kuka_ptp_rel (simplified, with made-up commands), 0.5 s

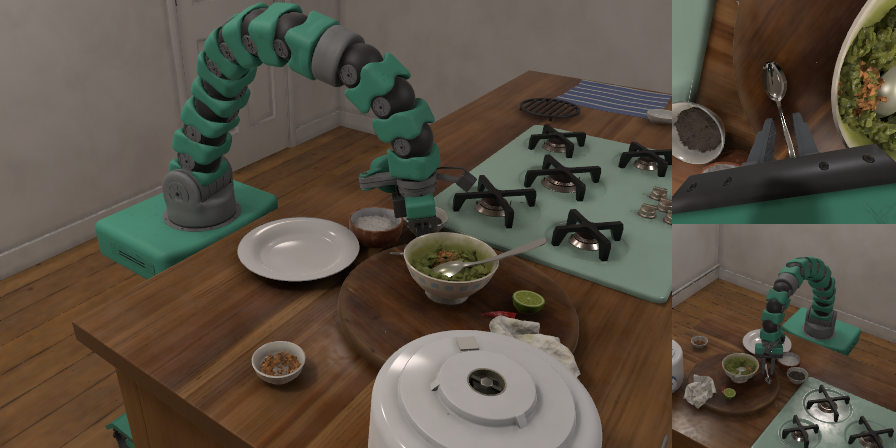R joints -13 11 12 18 -16 22 148, 633 12 942, 13 10 -99, 58 -81 0, 25. Torso joints 208. Camera 1066 -813 1509, -53 69 -49, 79 61 0

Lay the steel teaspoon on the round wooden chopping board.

PTP_REL {A1 -0.11, A2 -0.33, A3 -0.26, A4 -0.50, A5 0.44, A6 0.98, A7 -0.15}
